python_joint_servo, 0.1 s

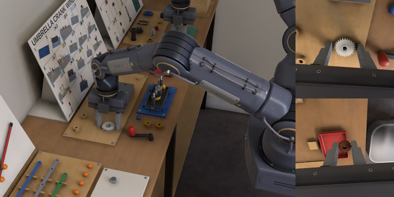R joints 18 32 5 89 -27 56 -91, 494 -353 110, 0 0 -100, -100 -3 0, 26. L joints -5 66 10 63 -34 59 -59, 606 91 14, 0 0 -100, -100 -3 0, 52. Torso joints 465. Base. Camera 147 1218 1010, 23 -77 -59, -96 -29 1
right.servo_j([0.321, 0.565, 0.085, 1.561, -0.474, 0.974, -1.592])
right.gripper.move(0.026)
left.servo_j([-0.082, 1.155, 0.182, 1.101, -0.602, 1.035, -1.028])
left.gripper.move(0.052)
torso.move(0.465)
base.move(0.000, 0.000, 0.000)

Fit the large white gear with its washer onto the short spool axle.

right.gripper.move(0.017)
left.servo_j([-0.082, 1.157, 0.181, 1.102, -0.602, 1.033, -1.026])
left.gripper.move(0.031)
